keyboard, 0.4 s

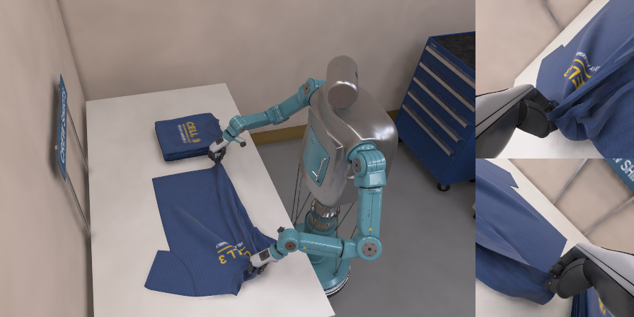R -48 1376 1394, 0 100 0, -96 0 -28, 0, tips 15 38 124, 21 53 126, 3 52 124. L 136 1434 830, -1 100 0, 96 1 27, 0, tips 5 -46 121, 21 -47 125, 5 -66 131. Base. Camera 2258, 3 70 72, 100 -4 0

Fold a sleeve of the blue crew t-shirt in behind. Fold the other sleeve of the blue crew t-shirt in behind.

L> d4 w2
